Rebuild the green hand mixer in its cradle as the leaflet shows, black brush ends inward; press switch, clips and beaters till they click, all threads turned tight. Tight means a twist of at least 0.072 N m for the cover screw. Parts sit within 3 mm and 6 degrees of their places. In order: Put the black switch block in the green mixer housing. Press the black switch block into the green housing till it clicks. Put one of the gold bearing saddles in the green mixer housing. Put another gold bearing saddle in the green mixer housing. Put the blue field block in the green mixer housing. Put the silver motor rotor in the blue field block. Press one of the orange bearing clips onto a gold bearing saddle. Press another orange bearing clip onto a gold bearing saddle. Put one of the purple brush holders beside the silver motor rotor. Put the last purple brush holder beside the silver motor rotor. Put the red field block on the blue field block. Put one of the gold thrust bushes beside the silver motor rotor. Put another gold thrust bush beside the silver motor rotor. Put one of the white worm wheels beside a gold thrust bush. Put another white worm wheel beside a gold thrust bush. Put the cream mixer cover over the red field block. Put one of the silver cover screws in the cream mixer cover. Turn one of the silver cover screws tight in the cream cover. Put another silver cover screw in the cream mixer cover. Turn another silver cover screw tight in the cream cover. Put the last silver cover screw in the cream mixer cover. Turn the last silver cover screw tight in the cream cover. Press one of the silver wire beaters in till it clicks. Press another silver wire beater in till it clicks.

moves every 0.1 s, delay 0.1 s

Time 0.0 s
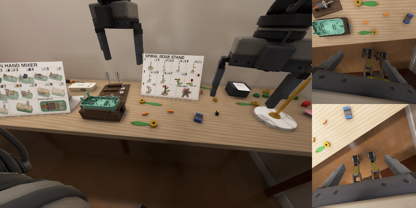C538 R552536303500600500591500459110e600493250 L475521335500600500591500459110e416481296 E524538

hold
R500498500 L500498500
R500492500e500492500 L500492500e500492500
R500485500e500484500 L500485500e500484500
R500478500e500479500 L500479500e500479500
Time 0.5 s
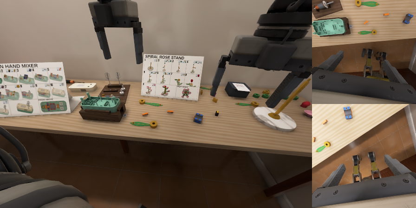C538 R552535303500600500591500459110e600494250 L475521335500600500591500459110e416482296 E524538

R500474500e499478500 L500474500e501478499
R500474500e499478500 L500474500e502478499
R500480500e500480500 L500479500e500480500
R500481500e500480500 L500481500e500480500
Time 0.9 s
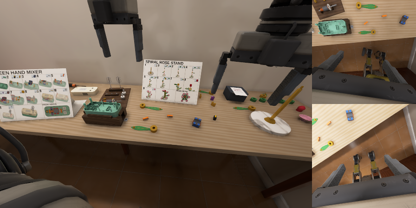C538 R552533303500600500591500459110e599493250 L475519335500600500591500459110e416482296 E524538

R500481500e500480500 L500481500e500480500
R500480500e500480500 L500481500e500480500
R500481500e500480500 L500480500e500480500
R500481500e500480500 L500480500e500480500
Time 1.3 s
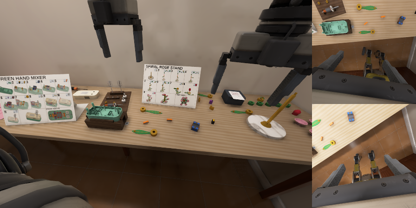C538 R552534303500600500591500459110e599493250 L475519335500600500591500459110e416482296 E524538

R500481500e500480500 L500481500e500480500
R500483500e501481500 L500484500e499481501
R500489500e502485500 L500489500e498485501
hold
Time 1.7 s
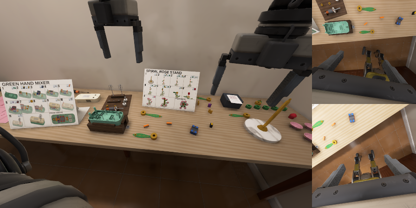C538 R552535303500600500591500459110e599493250 L475520335500600500591500459110e416482296 E524538

hold
hold
R500498500
hold
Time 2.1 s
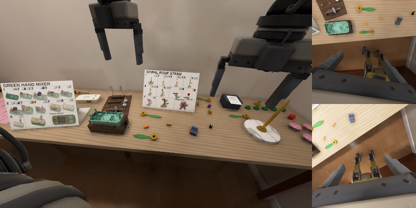C538 R552536303500600500591500459110e600493250 L475521335500600500591500459110e416481296 E524538

E504500
E522501
E553503
E587504
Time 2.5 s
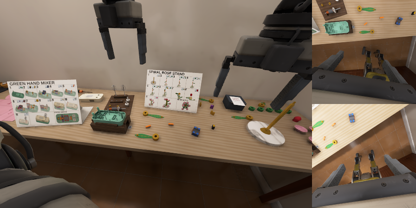C538 R556535301500600500589500455110e601493246 L480521336500600500589500455110e419481300 E527538

E614506
E627506
E624506
E605505
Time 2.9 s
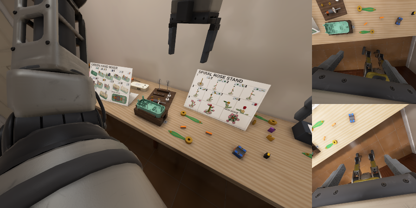C539 R582535268500600500559500419110e598492198 L531520334500600500559500419110e461480330 E554539

E572504
hold
hold
hold
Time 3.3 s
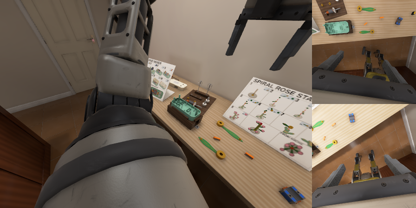C540 R590534241500600500532500405110e584492170 L562520320500600500531500405110e493480337 E571540

hold
hold
hold
R500502498500500500460 L500501499500498500460
R502510491500502500460 L497510493500485500460
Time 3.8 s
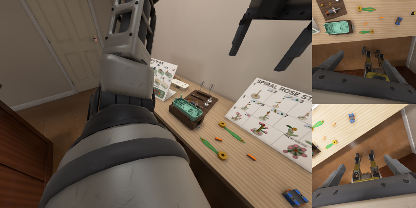C540 R591535240500600500531500405110e583492169 L563520319500600500531500405108e494480337 E572540

R505520482500504500460 L494521486500471500467
R507530472500505500461 L493528481500460500500
R509538465500506500500 L492531479500455500500e495495497
R509541462500507500500 L491533479500453500500e498499501
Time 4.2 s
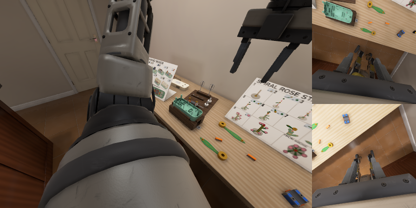C540 R593545231500600500525500403038e584496162 L560530313500600500570500428060e492479336 E572540

R509541462500507500500 L491533479500452500500e501503503
R509541462500507500500 L491533479500452500500e504504503
R509541462500507500500 L491532479500454500500e506504503
R509541462500507500500 L492529481500459500500e508504503
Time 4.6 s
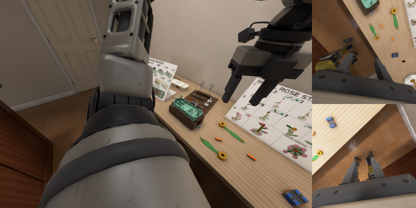C540 R597563215500600500514500401038e583506145 L556544304500600501600500490060e493479337 E572540

R509541462499507500500 L494523485499466500500e508504502
R510541462499507500500 L497513491499480499500e504502501
R510541462500507500500 L499504497500493500500
R509541463500507500500
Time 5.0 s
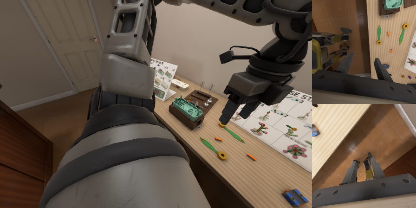C540 R601581198500600500504500400038e578516132 L554553298500600500595500530059e495481337 E572540

R508539465500507500500 L500500500500500500500
R507531471500506500500
R505522479500504499500
R503512489
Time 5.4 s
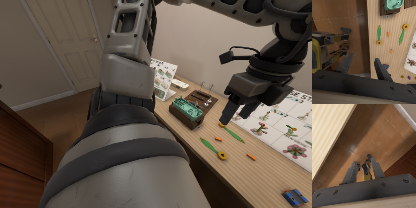C540 R604596184500600500494500400038e571524123 L554553298500600500595500531059e496480337 E572540

R501504496
hold
hold
B500500504
B500500517
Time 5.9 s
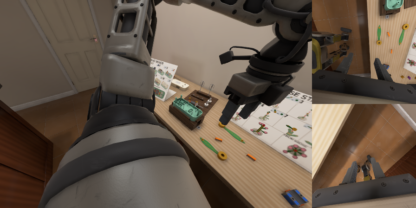C540 R604598182500600500494500400038e570525121 L554553298500600500595500530059e496480337 E572540

B500500535
R501499502 L499500502 B500500551
B500500561
R500500501 B500500564
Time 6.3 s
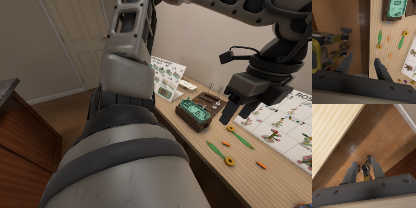C540 R605598183500600500494500400038e570525122 L554553298500600500595500530059e495481337 E572540

B500500562
B500500554
B500500541
B500500524
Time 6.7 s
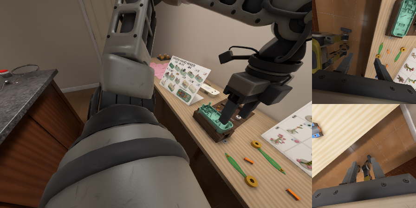C540 R605598183500600500494500400038e570525122 L554553299500600500595500530059e495481337 E572540

R500500499
R500500498 L501500499
hold
hold
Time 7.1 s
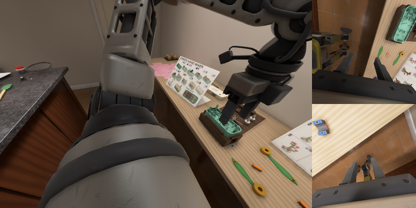C540 R605598182500600500494500400038e570525122 L554553299500600500595500530059e495481337 E572540

L500500500
hold
hold
B503500500
B512500501
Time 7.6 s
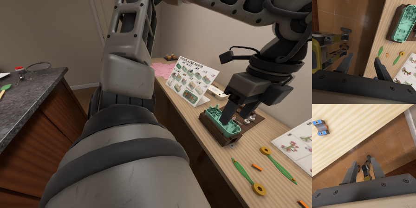C540 R605598182501600500494500400038e570525121 L554553298500600500595500530059e496481337 E572540

B526500503
B540500504
B551500505
B557500506
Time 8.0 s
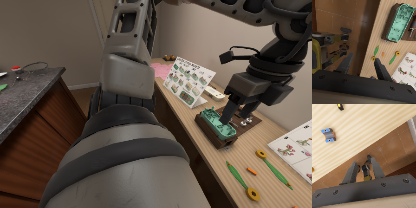C540 R605598182501600500494500400038e567525120 L554552298500600500595500530059e493481336 E572540

B560501506
B560501506
B556500506
B547500505
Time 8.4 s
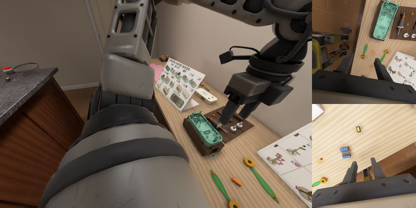C540 R605598182500600500494500400038e566525120 L554553298500600500595500530059e493480336 E572540

B535500504
B522500502
hold
hold
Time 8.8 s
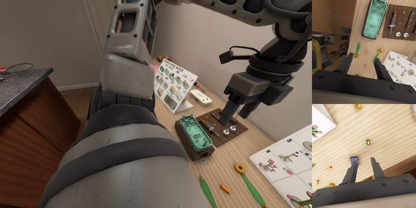C540 R604598182500600500494500400038e569525121 L554553298500600500595500531059e495481337 E572540

hold
hold
hold
hold
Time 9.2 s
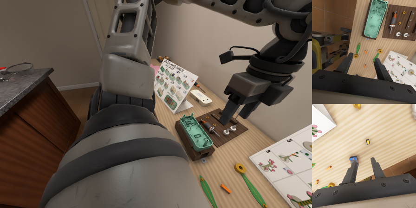C540 R605598182500600500494500400038e570525121 L554553298500600500595500530059e496481337 E572540

hold
E498500
E486500
E465500
E438501
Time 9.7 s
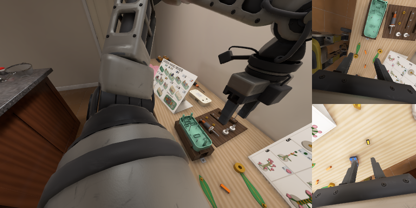C540 R605598184500600500495500400038e571525122 L553553299500600500595500532059e494481337 E571540

E411501
E385502
E362502
E345503
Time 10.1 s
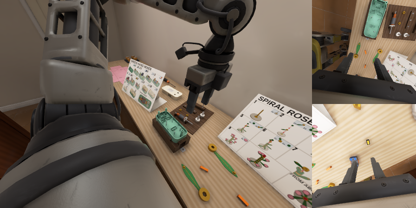C540 R614598220500600500528500404038e602525151 L527552313500600500579500561059e459480329 E552540

E333503
E327503
E328503
E334503
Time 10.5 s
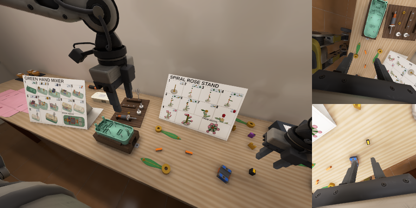C541 R593598295500600500583500444038e628525235 L467552310500600500522500598059e404480280 E512541

E347502
E365502
E387502
E414501
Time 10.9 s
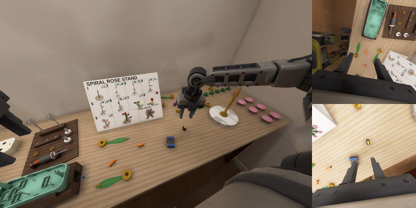C542 R530597339500600500600500509038e596525314 L423552271500600500455500589059e394480208 E473542

E444501
hold
hold
hold
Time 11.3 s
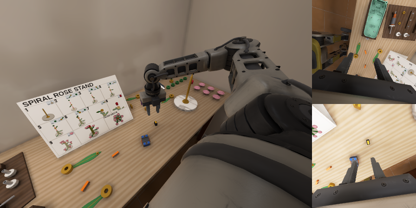C542 R496597343500600500592500538038e566525339 L414552246500600500431500572059e405480177 E456542

hold
hold
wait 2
R502513507
R505527516
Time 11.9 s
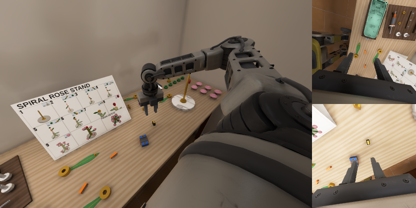C542 R494597343500600500592500540038e564525340 L414552245500600500430500571059e406480176 E455542

R507540522500501500500
R508546524
R505542516
R502533506500500500500
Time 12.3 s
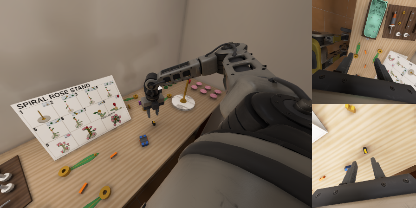C542 R497613351500600500592500539038e562529341 L414552245500600500430500571059e406480176 E455542

R500518501
R500506500
hold
hold
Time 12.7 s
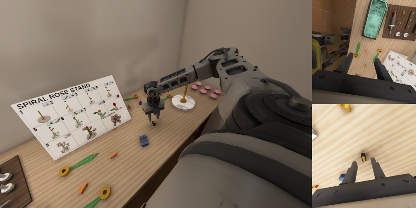C542 R497622353500600500592500539038e560532341 L414552245500600500430500571059e406480176 E455542

hold
R500509500500499500500
R500519500500497500500
R500522499e489504503
R500517500e491504502
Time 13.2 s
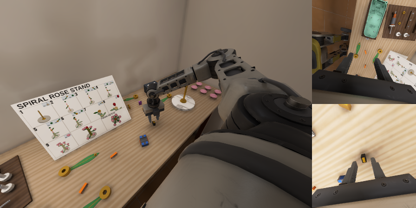C542 R497626353500600500591500541038e558534342 L414552245500600500430500571059e406480176 E455542

R500509500
hold
hold
hold
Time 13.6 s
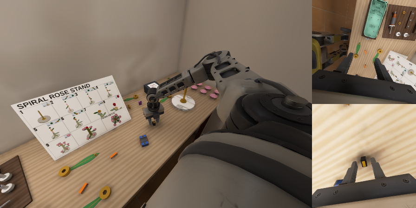C542 R497631353500600500591500541038e556535342 L414552245500600500430500571059e406480176 E455542

R500500500500500500462
hold
hold
hold
hold
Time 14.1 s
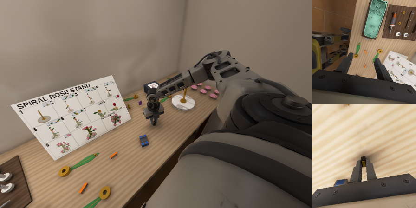C542 R497631353500600500591500541013e556535342 L414552245500600500430500571059e406480176 E455542

hold
R500486500
R499470500
R496456499500501500500
R490451496500504500500
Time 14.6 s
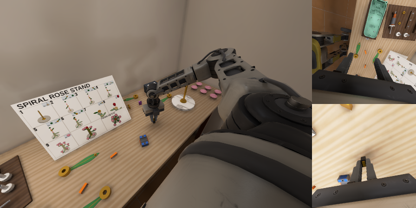C542 R497622353500600500591500541013e558533342 L414552245500600500430500571059e406480176 E455542

R474456489500510500500
R458464482500516499500e468486508
R449469479500519499500e455486509
R447470479499520500500e454486506
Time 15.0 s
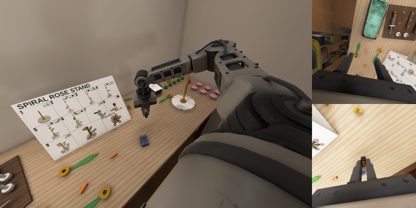C542 R484605347500600501597500525013e554527343 L414552245500600500430500571059e406480176 E455542

R448471478499520501500e453486502
R448471478500520501500
R449471478500520500500
R450472479500520500500
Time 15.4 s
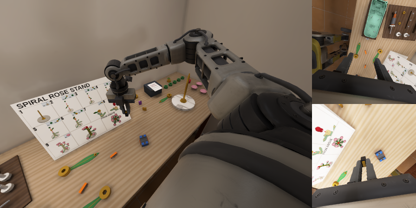C542 R461591338500600500600500495013e534520344 L414552245500600500430500571059e406480176 E455542

R459477483500516500500
R470483487500512500500
R484491493
R495497498500502501500
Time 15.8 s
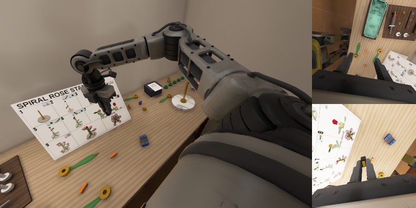C542 R445582331501600500596499473013e517516340 L414552245500600500430500571059e406480176 E455542

hold
hold
hold
B499500505
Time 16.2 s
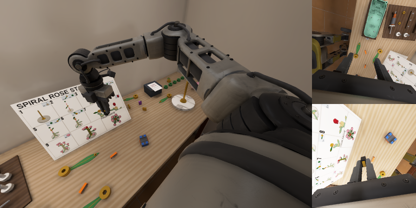C542 R445582331500600500596500473013e516516340 L414552245500600500430500571059e406480176 E455542

B499500513
B500500523
B501500533
R499501500 B500500542
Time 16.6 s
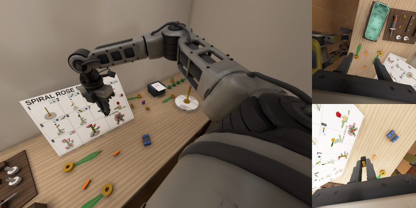C542 R445582331500600500596500473013e517516340 L414552245500600500430500571059e405480177 E455542

R499500499 L500500499 B500500550
B500500557
B500500564
R499500500 B500500570
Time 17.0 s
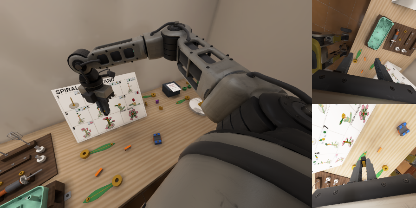C542 R445582331500600500596500473013e518516340 L414552245500600500430500571059e405480178 E455542

L500500499 B500500575
B500500578
B500500580
R500500500500499500500 B500500581
